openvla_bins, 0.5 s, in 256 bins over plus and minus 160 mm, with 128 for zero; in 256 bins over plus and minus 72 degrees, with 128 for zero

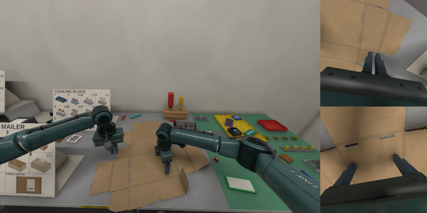R 21 289 560, 1 86 50, 22 49 -84, 100. L -216 212 505, 0 86 51, -98 11 -19, 8. Base. Camera 546, 0 -87 -50

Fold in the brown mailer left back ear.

128 128 128 128 128 128 232 99 150 176 128 128 128 0 128 128 128
